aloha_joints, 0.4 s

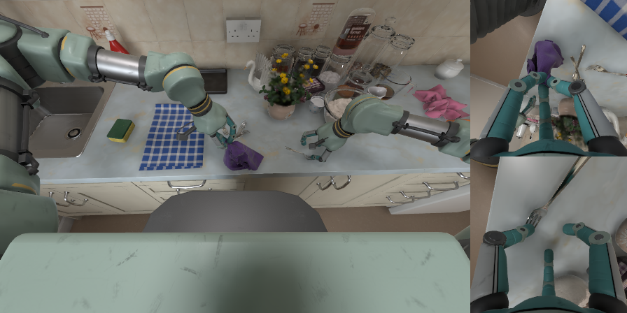R joints 68 64 -87 118 90 -79 79, 445 -295 933, 20 14 -97, 98 -2 20, 53, tips 0 -34 146, 30 17 147, -30 18 147. L joints 98 31 -107 120 -107 64 132, 408 28 1033, 0 -35 -94, 48 82 -31, 1, tips 0 3 145, 11 -4 148, -2 -11 142. Torso joints 464. Base. Head 0 60. Camera 91 -1 1483, 50 0 -87, 0 -100 0
[1.710, 0.536, -1.869, 2.092, -1.871, 1.123, 2.295, 0.01, 0.000, 0.003, 0.145, 0.011, -0.004, 0.148, -0.002, -0.011, 0.142, 1.186, 1.120, -1.514, 2.055, 1.577, -1.375, 1.376, 0.37, 0.000, -0.034, 0.146, 0.030, 0.017, 0.147, -0.030, 0.018, 0.147, 0.464, 0.000, 0.000, 0.000, -0.002, 1.046]

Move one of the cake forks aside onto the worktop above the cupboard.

[1.721, 0.567, -1.871, 2.107, -1.858, 1.128, 2.251, 0.31, 0.000, -0.029, 0.120, -0.031, 0.018, 0.106, 0.024, 0.014, 0.113, 1.172, 1.122, -1.516, 2.055, 1.551, -1.359, 1.375, 0.40, 0.000, -0.041, 0.148, 0.030, 0.017, 0.147, -0.030, 0.018, 0.147, 0.464, 0.000, 0.000, 0.000, -0.002, 1.046]
